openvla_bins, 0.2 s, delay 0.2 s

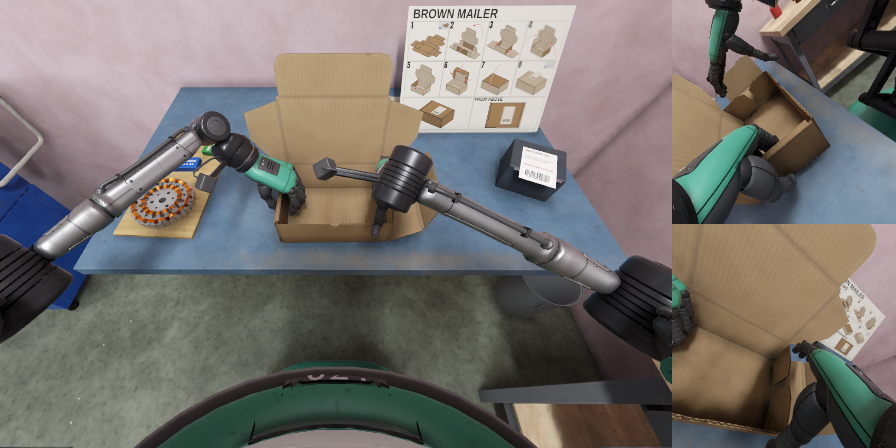R 91 -46 539, 2 50 86, 23 -84 49, 96, tips 15 -36 106, 21 130 107, 4 130 108, -13 131 104, -30 125 84. L -118 -35 610, -1 56 83, -100 -7 4, 15, tips 15 -32 125, 21 -62 125, 4 -62 125, -13 -62 121, -27 -64 109. Base. Head 0 52. Camera 1335, 0 -55 -83

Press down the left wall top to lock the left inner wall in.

126 129 132 125 130 134 255 128 128 128 128 128 128 128 128 128 128 128 128 128 128 128 128 128 128 128 128 128 38 128 128 128 128 128 128 128 128 128 128 128 128 128 128 128 128 128 128 128 128
